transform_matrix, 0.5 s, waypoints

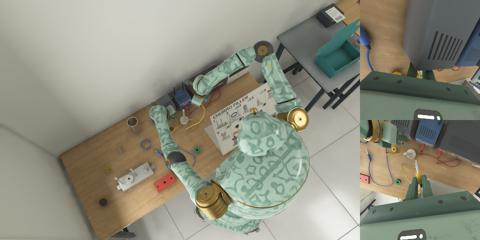R 452 -93 248, 11 3 -99, 35 -94 1, 12. L 567 6 43, 3 -42 -91, -18 -90 40, 13. Base. Camera -13 382 1624, 31 -23 -92, -69 -72 -5
right matrix: 0.929 0.352 0.115 0.452 0.351 -0.936 0.030 -0.093 0.118 0.013 -0.993 0.248; gripper: 0.012
left matrix: 0.983 -0.180 0.035 0.567 -0.149 -0.897 -0.417 0.006 0.106 0.405 -0.908 0.043; gripper: 0.013
base: 0.000 0.000 0.000

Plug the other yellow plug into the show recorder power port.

right gripper: 0.000
left matrix: 0.983 -0.179 0.035 0.566 -0.148 -0.897 -0.417 0.006 0.106 0.405 -0.908 0.044; gripper: 0.027
